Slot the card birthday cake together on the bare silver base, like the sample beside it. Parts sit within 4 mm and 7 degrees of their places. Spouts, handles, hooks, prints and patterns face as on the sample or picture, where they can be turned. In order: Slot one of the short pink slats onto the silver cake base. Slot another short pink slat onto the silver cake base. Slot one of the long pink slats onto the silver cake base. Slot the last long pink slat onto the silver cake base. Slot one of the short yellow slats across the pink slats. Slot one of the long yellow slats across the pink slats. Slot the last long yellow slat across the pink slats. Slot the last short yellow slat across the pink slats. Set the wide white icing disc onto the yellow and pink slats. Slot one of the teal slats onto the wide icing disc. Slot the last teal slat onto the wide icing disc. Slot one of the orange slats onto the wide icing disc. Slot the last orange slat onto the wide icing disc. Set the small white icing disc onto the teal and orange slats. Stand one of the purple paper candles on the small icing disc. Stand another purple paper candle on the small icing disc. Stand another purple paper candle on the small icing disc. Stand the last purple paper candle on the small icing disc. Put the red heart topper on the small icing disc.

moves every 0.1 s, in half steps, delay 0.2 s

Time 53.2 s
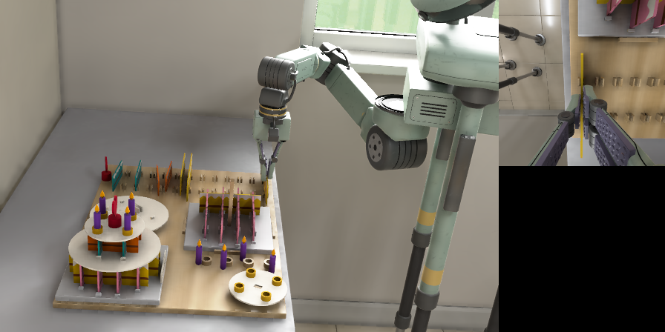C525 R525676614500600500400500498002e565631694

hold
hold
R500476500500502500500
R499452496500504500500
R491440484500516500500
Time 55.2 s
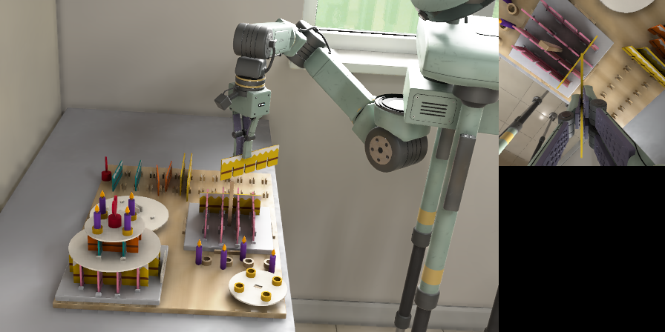C525 R509652589501600500442501582002e542612670

R479488465501538502500e471500467
R479490465500538500500e475498466
R479490465500538500500e472502465
R479490467500536500500e473504469
R479498467498536501500e480496471
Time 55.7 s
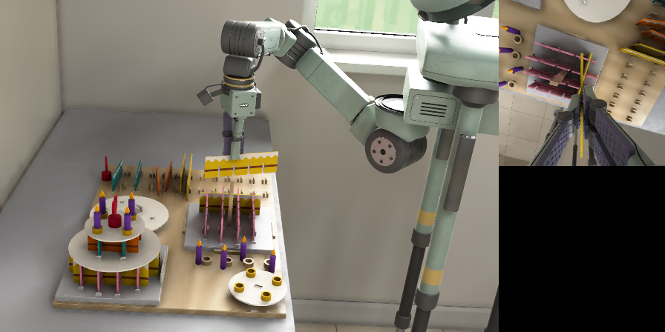C525 R504649580501600500472500596002e537610662

R480506469499536503500e478504471
R488530481501522502500e475530487
R496554493e480540502
R500556500
R500540500
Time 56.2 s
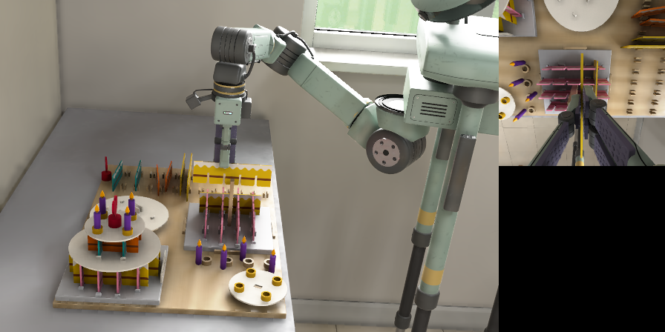C525 R500654573500600500498500600002e529615655

R500522500
hold
hold
hold
R500502500
R500506500
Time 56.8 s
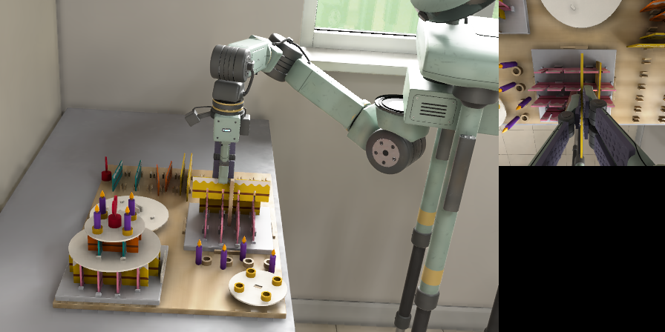C525 R500660573500600500498500600002e529618656

R500510500
R500510500
R500510500
R500512500498500501500
R500512500
